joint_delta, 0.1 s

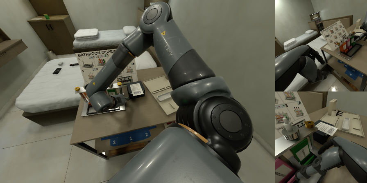R joints 110 47 -120 114 -104 78 18, 480 -156 70, 51 8 -86, -14 -98 -17, 96, tips 54 -14 117, 26 73 127, 6 128 118, -13 38 60. L joints 62 74 -32 69 121 -87 -28, 618 356 304, -16 -30 -94, -68 72 -12, 12, tips 17 -26 124, 25 -67 125, 6 -44 75, -13 -40 66. Torso joints 612. Base. Head -38 48. Camera 113 -48 565, 53 -41 -74, -61 -79 0

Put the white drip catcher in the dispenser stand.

R518558477571491500483500t506500498i499493499m500501500r500500500 L500500500501500501501500t501500500i500501500m500500500r500500500 B500500500
